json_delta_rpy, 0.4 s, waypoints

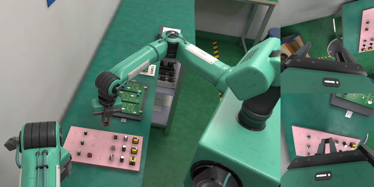R 534 -15 76, 1 0 -100, -69 -72 0, 15. L 440 376 223, 0 0 -100, 0 -100 0, 110. Camera 109 632 915, 31 -69 -65, -86 -49 11

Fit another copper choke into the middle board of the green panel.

{"right": {"position": {"x": -4.5, "y": -123.3, "z": 0.1}, "rotation": {"roll": 0.0, "pitch": 0.3, "yaw": 32.8}, "grip": 0.00}, "left": {"position": {"x": -0.5, "y": 0.5, "z": 0.1}, "rotation": {"roll": 0.1, "pitch": -0.1, "yaw": 0.0}}}
